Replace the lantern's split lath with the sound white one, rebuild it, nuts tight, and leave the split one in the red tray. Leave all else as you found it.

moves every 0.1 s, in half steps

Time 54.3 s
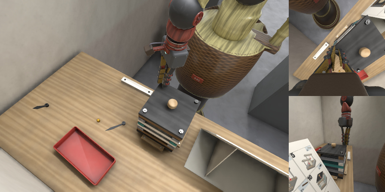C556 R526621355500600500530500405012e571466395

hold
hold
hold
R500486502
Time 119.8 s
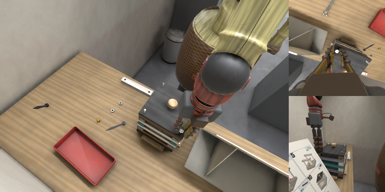C556 R538621307500600500403500523020e572475370

R500496502500626500500
R500496502500626500500
R498496502500626502500
R499496504500624502500
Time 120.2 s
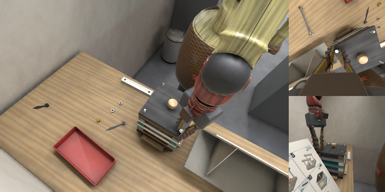C556 R538621307500600500457500590020e572475370

R501496504498624500500
R501498504498626500500
R501498504500626500500
R500498502500626500500
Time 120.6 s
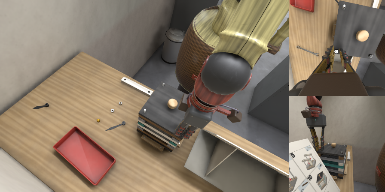C556 R539621307500600500544500590020e572475370

R500496502500622500489
R498496502500610500500
R499496504500590500500
R501496504498552502500
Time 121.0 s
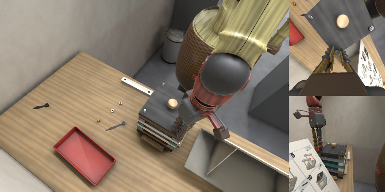C556 R538621307500600500592499539019e572475370

R501496504498520502500
hold
hold
hold
R501498504500498500495
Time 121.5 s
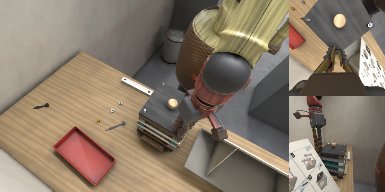C556 R538621307500600500594501535013e573475370

hold
hold
R501496504502452498500
R501496504502404498500
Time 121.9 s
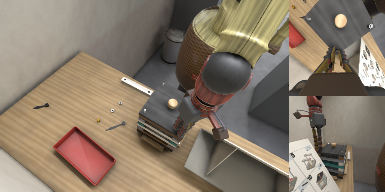C556 R538621307500600500589500546012e572475370

R501496504500380498500
R501496504500378500500
R501496504500378500500
R501496504500378498500
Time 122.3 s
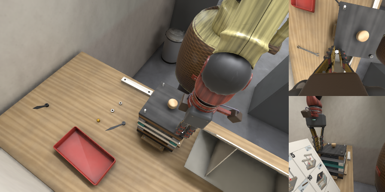C556 R538621307499600500523500597012e573475370

R501496504500378498500
R501498504502378500500
R501496504502378500500
R501496504502378498500
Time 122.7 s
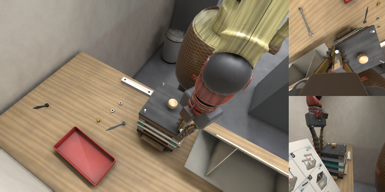C556 R538621307500600500440500580012e573475370

R501496504500378498500
R501496504500378500500
R501496504500378500500
R501496504502378500500
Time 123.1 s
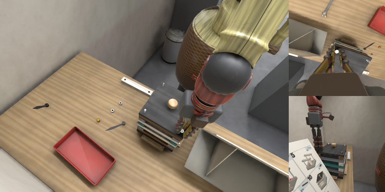C556 R538621307500600500400500505012e573475370

R499496504502378500500
R499496504500378500500
R499496506500378498500
R499496504500378498500
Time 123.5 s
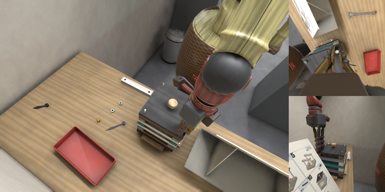C556 R539621307500600499432500427012e572475370

R499496504500378500500
R499496504500378500500
R499496504500378500500
R499496504500378500500
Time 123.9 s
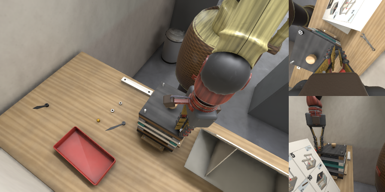C556 R539621307501600500512500401012e572475370

R499496504500376500500
R499498504500384500510
R499498504500426500507
hold
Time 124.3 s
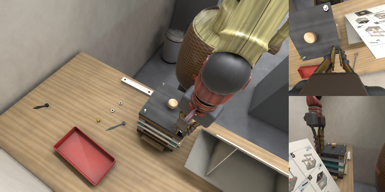C556 R539621307500600500577500436012e572475370

R499498504500496500500
hold
hold
hold
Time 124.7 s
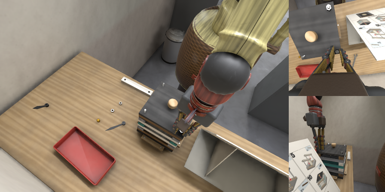C556 R538621307500600500578500437020e572475370

hold
R500496502
hold
hold
R498496502
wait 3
R500496502500550500500
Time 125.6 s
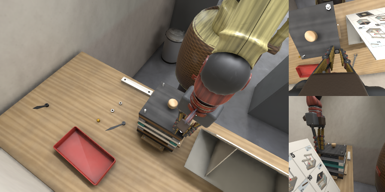C556 R538621307500600500578500437020e572475370

R500496502500600502500
R500498502500624502500
R501498504498624500500
R499496504498626500500
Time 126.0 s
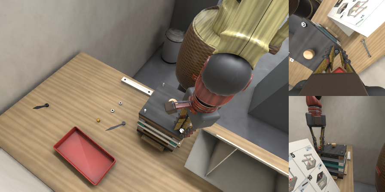C556 R539621307500600500511500401020e572475370

R499496504500626500500
R500496502500626500500
R500498502500626500500
R500498502500626500500
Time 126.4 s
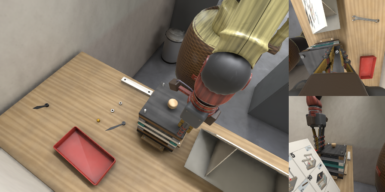C556 R538621307500600500429500430020e572475370

R499498504500624500500
R499496504500624502500
R499496504500626502500
R501496504500626500500
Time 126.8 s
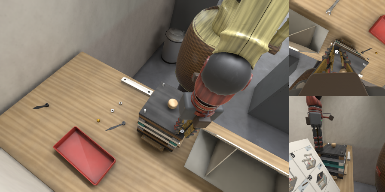C556 R538621307500600500401500512020e572475370

R500496502500626500500
R500496502500626500500
R500498502498626500500
R499498504498624500500
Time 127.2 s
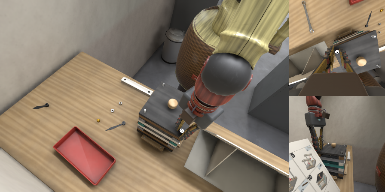C556 R538621307500600500447500585020e572475370

R499496504500624500500
R501496504500626500500
R500496502500626502500
R501498504500626502500
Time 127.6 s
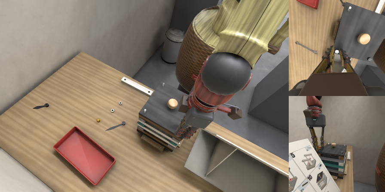C556 R538621307500600500533500594020e572475370

R500496502498622500489
R501496504498608500500
R499496504500588500500
R499498504500554500500
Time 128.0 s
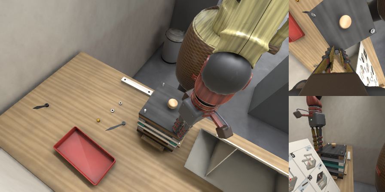C556 R538621307500600500590500544020e572475370

hold
hold
hold
hold
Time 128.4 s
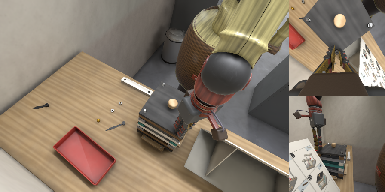C556 R538621307500600500593500536013e572475370

R500496502500500500495
hold
hold
R500496502500452500500
R500496502500402500500
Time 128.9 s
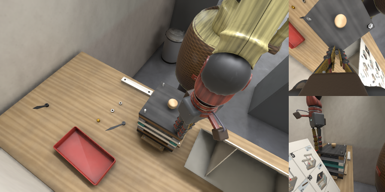C556 R538621307500600500589500546012e572475370

R500496502500380498500
R500496502500378498500
R500496502500378498500
R500496502500378498500
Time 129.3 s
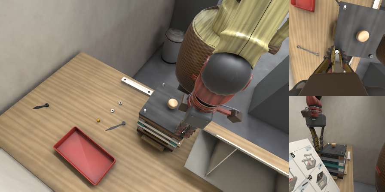C556 R538621307500600500522500598012e572475370

R500496502500378498500
R500496502500378500500
R500496502500378500500
R500496502500378498500
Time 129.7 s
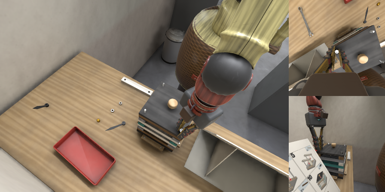C556 R538621307499600500440500580012e573475370

R501496504500378498500
R501496504500378500500
R501496504500378500500
R501496504500378500500
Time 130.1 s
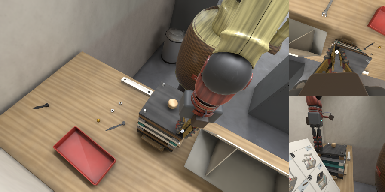C556 R538621307500600500400500505012e572475370

R499496504500378498500
R499496504500378500500
R499496504500378500500
R499496504500378500500
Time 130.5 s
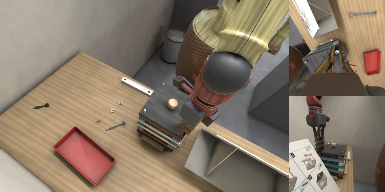C556 R538621307500600500432500427012e572475370

R498496502500378500500
R498496502500378500500
R498496502500378500500
R498496502500378500500
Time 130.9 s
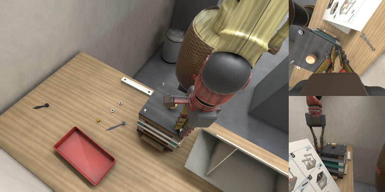C556 R539621307500600500512500401012e572475370

R498496502500378500500
R500496502500386500500
R500494502500426500500
R499494504498470500500
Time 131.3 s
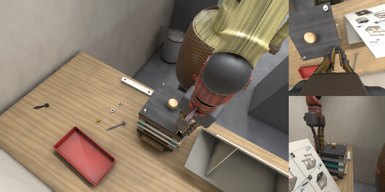C556 R538621307500600500576500435012e572475370

R499494504
hold
hold
hold
R500486502
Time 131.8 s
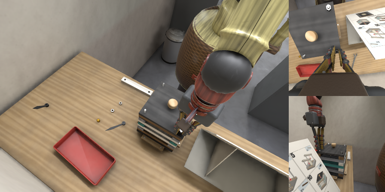C556 R538620307500600500578500437012e572475371

R499474504
R493462509500504500500
R483456521500512500500
R466458538500532500500
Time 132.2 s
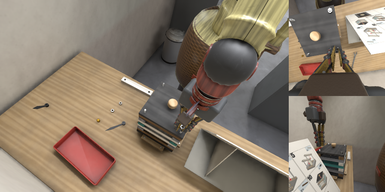C556 R537614308500600499575500434012e574471375

R451466555502552500500
R439476569502576500500
R432484575500592500500
R430490575500600502500
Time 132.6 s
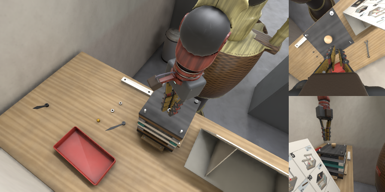C556 R525609321501600499535499406012e570468383

R430496575502600502500
R432506575502600502500
R434518574502602502500
R439536569502602502500
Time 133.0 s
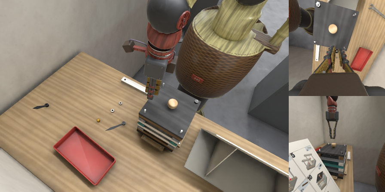C556 R510610335501600499464500407012e564468388

R444552562502602502500
R454570552502602502500
R463580543500602502500
R473590533500600502500
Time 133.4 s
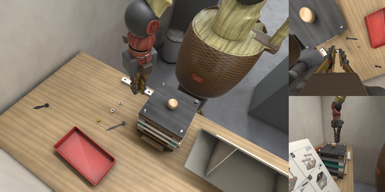C556 R500624346501600500411501455012e554475387

R480594526500600502500
R485598519500600502500
R490598514500598502500
R495598509500582502500
